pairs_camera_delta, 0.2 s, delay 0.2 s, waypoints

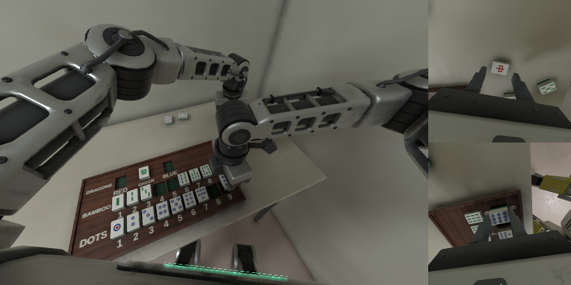R 37 103 400, 1 65 76, 37 71 -60, 39. L 60 -93 578, -1 58 82, 100 -6 6, 56. Base. Head 5 50. Camera 441, 0 -64 -77

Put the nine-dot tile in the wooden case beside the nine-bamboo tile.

R: position x=-2 y=+3 z=+1 rotation rx=+0.0 ry=-0.2 rz=+0.0 grip=-9 | L: position x=+1 y=+0 z=+6 rotation rx=+0.4 ry=-1.2 rz=-1.4 | base forward=+0 left=+0 turn_left=+0.0 | head pan=+0.0 tilt=-0.1
